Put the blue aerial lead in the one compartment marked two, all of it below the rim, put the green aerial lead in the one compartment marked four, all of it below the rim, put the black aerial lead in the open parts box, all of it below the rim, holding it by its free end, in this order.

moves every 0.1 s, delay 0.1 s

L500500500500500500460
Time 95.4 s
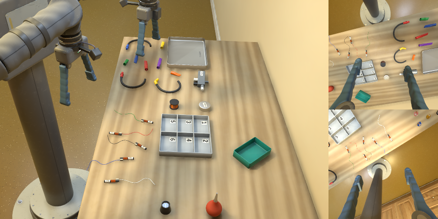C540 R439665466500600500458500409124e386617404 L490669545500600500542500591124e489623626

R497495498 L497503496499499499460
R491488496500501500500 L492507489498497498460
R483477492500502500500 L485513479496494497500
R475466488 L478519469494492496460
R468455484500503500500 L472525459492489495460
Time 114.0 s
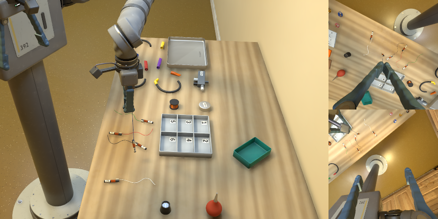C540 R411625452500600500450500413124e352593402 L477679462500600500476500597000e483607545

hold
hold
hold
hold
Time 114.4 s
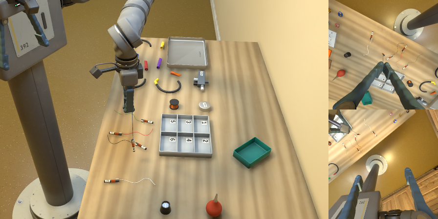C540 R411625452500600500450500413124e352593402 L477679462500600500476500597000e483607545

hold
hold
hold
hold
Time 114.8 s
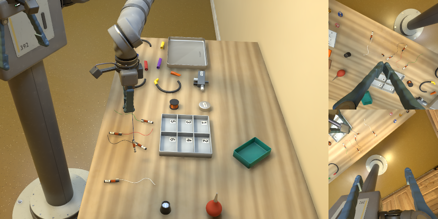C540 R411625452500600500450500413124e352593402 L477679462500600500476500597000e483607545

hold
hold
hold
hold
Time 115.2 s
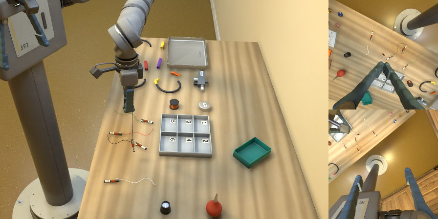C540 R411625452500600500450500413124e352593402 L477679462500600500476500597000e483607545

hold
hold
hold
hold
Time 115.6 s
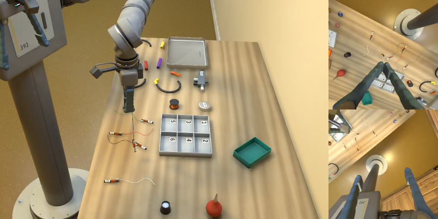C540 R411625452500600500450500413124e352593402 L477679462500600500476500597000e483607545

hold
hold
hold
L504498500500498499500
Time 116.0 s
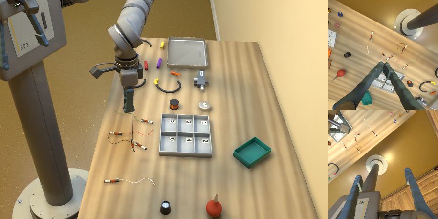C540 R411625452500600500450500413124e352593402 L477679462500600500476500597000e483607545

L509496501499495499500
L517494501499489498500
L524494502498482498500
L534495502496474497500
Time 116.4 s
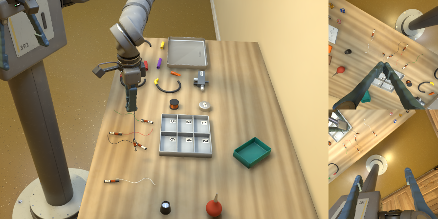C540 R411625452500600500450500413124e352593402 L480678463501600499470501595000e483607546

L544497502495467496500
L555499503493461496500
L564500503492457496500
L572500505491454496500
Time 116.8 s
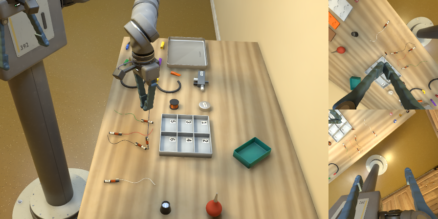C540 R410625452500600500450500413124e352593402 L494677463506600495439508579000e485607549

L578500506490454497500
L578499506489455497500
L575499507489458498500
L567499506490464498500
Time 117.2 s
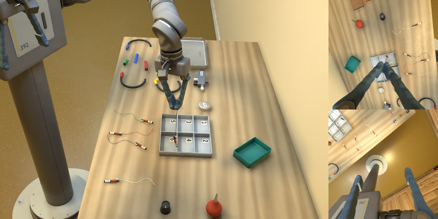C540 R411625452500600500450500413124e352593402 L517677465512599489409516539000e488611553

L560500505492471499500
L549505502494480499500
L539512500496487499500
L528520500498493499500
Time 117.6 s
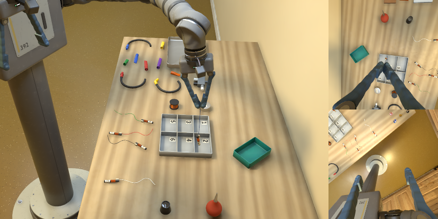C540 R411625452500600500450500413124e352593402 L536678466517598485402518507000e488615551

L520525501
L512525499
L505522498
L500517503
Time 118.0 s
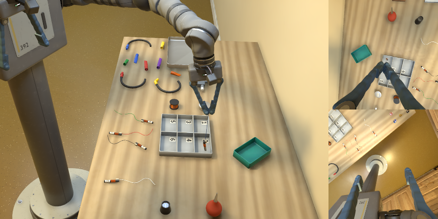C540 R411625452500600500450500413124e352593402 L542685466518597485402518503000e488620548

L498513511
L499511519
L501511521
L501513518
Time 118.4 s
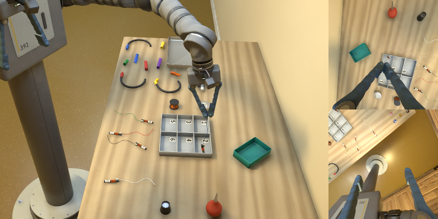C540 R411625452500600500450500413124e352593402 L542689470518597485402519503000e490622551

L501516513
L500521507
L500524504
L500528508e505519511
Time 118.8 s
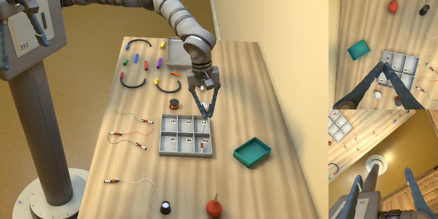C540 R411625452500600500450500413124e352593402 L542694473518597485402519503000e492624557

L499529514e507519517
L499523514e506514517
hold
hold
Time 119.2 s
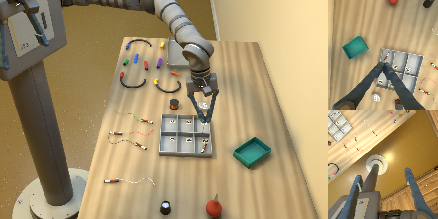C540 R411625452500600500450500413124e352593402 L542703477518597485402519503000e494630561

hold
hold
hold
hold
L500506504
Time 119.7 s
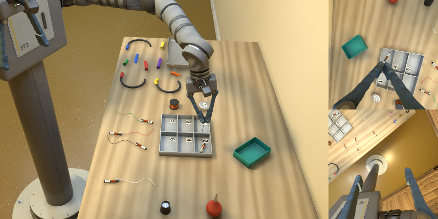C540 R411625452500600500450500413124e352593402 L542703478518597485402519503000e494630562

L500513508
L503520509
L506523506
L508525498
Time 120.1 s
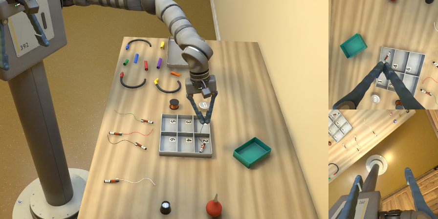C540 R411625452500600500450500413124e352593402 L542706479518597485402519503000e495632564

L509526491
L507529483
L504531478
L499532474
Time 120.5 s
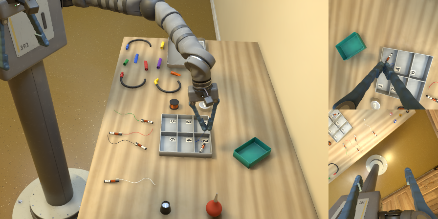C540 R411625452500600500450500413124e352593402 L545714478518597485402518503000e493637559

L495530473
L490528476
L488525480
L487522492
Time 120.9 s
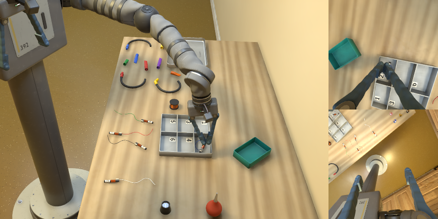C540 R411625452500600500450500413124e352593402 L544724470517597485402518503000e488644548

L488518506
L492512520
L497507531
L503506534
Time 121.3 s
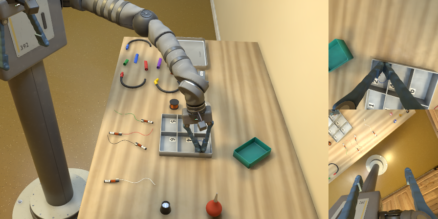C540 R411625452500600500450500413124e352593402 L540730469518597485402519503000e488647550

L507507533
L506506524
L504504514
hold
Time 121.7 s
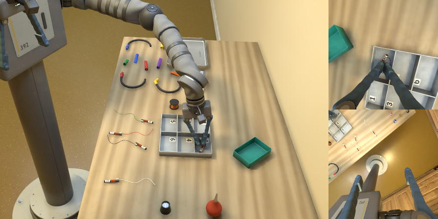C540 R411625452500600500450500413124e352593402 L541732479518597485402519503000e493646561

hold
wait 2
L500500500500500500513
hold
hold
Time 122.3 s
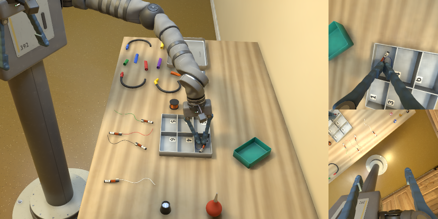C540 R411625452500600500450500413124e352593402 L542733481518597485402519503000e493646562

hold
L500499500
L497490501
L493480504500499500500
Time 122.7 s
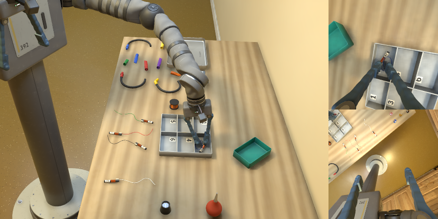C540 R411625452500600500450500413124e352593402 L542733481518597485402519503013e493646562

L482471510500495502500
L469467518500490504500
L453469526500484506500
L440473533500480507500
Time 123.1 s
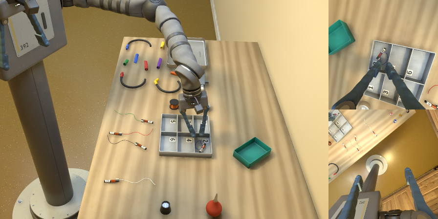C540 R411625452500600500450500413124e352593402 L536724484517597486402517497013e495641568

L431480538501478507500
L426485540501478508500
L424491542501478508500
L424494542502477508500
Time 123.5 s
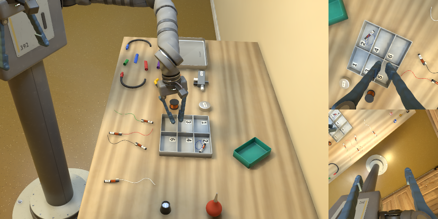C540 R411625452500600500450500413124e352593402 L515717495514598489404511475013e498635582

L424498542502477508500
L424501541503477508500
L424505542503477508500
L424507542503477507500
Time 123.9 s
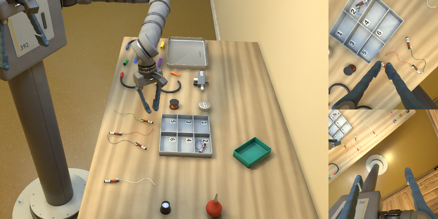C540 R411625452500600500450500413124e352593402 L491716508509599493412504452013e498634593

L424510542503477507500
L426512540503477506500
L435515536503480506500
L446516530503483505500
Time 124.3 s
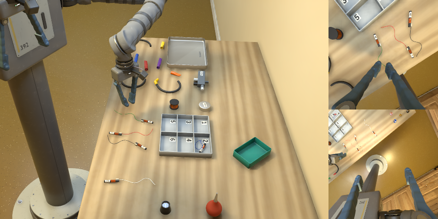C540 R411625452500600500450500413124e352593402 L468719521504600497427501432013e497639599

L461516521503487504500
L474515514502491503500
L485510507
L493506503501498501500
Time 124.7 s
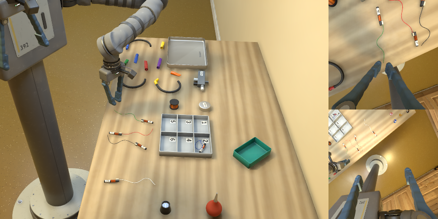C540 R411625452500600500450500413124e352593402 L456724528500600499437500422013e497645600

hold
hold
hold
hold
L500511500
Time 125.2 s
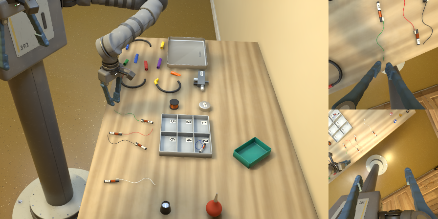C540 R411625452500600500450500413124e352593402 L455725528500600500438500422013e496646599

L499521500
L499529500
L499528500
L500522500
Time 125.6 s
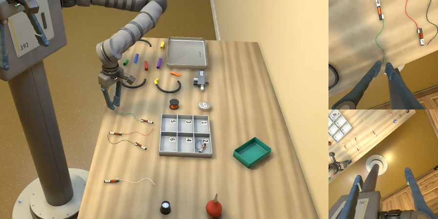C540 R411625452500600500450500413124e352593402 L454731528500600500438500422013e496649599

L500516500
hold
hold
hold
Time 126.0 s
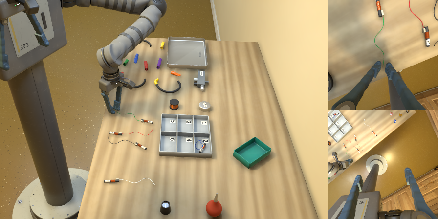C540 R411625452500600500450500413124e352593402 L454736528500600500438500422013e495653598

hold
L500501500500500500494
L500501500500500500494
L500501500500500500494
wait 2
L500500500500500500495
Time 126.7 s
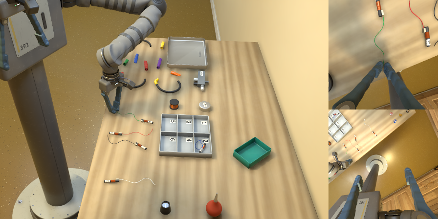C540 R411625452500600500450500413124e352593402 L454737528500600500438500422004e495653598

hold
hold
L501496499
L503490498
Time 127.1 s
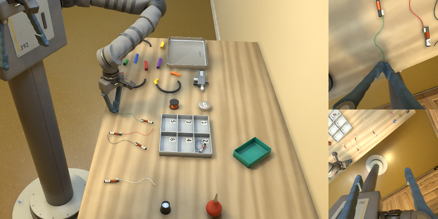C540 R411625452500600500450500413124e352593402 L454736528500600500438500422000e495653598

L510477495
L521462490
L535449483
L548440477
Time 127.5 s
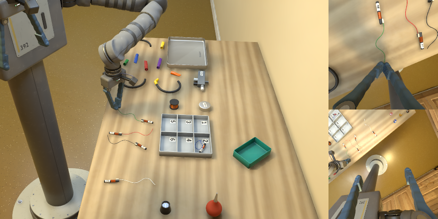C540 R411625452500600500450500413124e352593402 L458729526500600500438500422000e496649599

L556436474
L559435472
L556437474
L550441478
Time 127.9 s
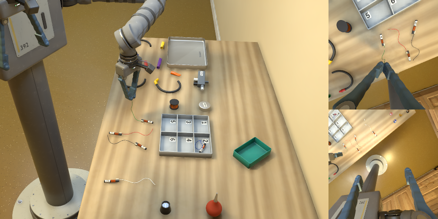C540 R411625452500600500450500413124e352593402 L475709518500600500438500422000e497637599

L542449483
L535459488
L530470491
L526479492
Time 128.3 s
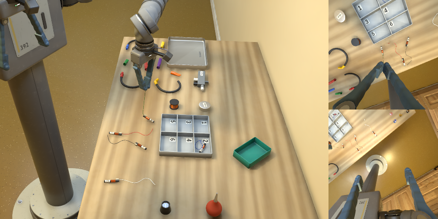C540 R411625452500600500450500413124e352593402 L489694513499600500438500422000e497626596

L521486495
L515491496
L509494498
L505495499
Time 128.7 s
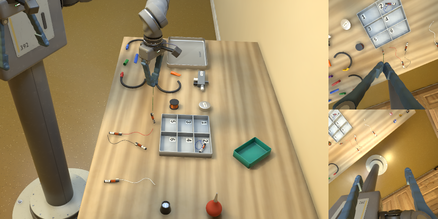C540 R411625452500600500450500413124e352593402 L495689511499600500438500422000e497622595

L502495500
L501496500
L500492500
L500485500
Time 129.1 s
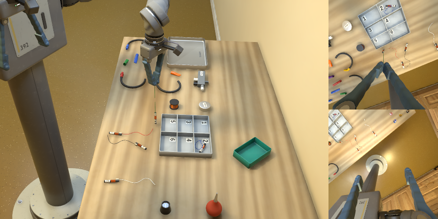C540 R411625452500600500450500413124e352593402 L496688511500600500438500422000e497621594

L499477500
L499471500
L500473500
L500482500
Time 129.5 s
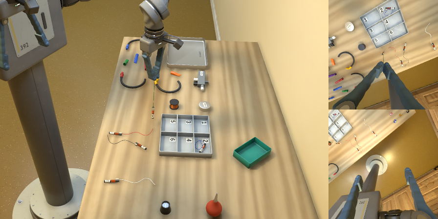C540 R411625452500600500450500413124e352593402 L496681511500600500438500422000e497618594

hold
L500497500
hold
hold
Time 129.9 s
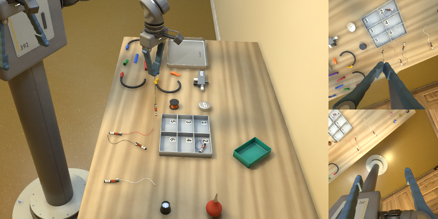C540 R411625452500600500450500413124e352593402 L496677511500600500438500422000e496616594

hold
hold
hold
hold
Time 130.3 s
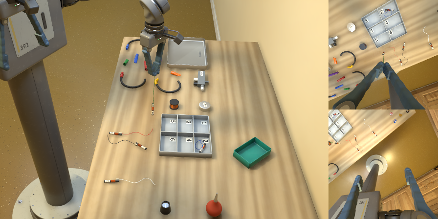C540 R411625452500600500450500413124e352593402 L496677511500600500438500422000e496616594

hold
hold
hold
hold
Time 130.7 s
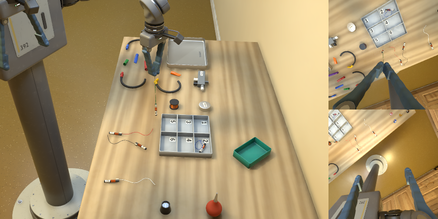C540 R411625452500600500450500413124e352593402 L496677511500600500438500422000e496616594

hold
hold
hold
hold
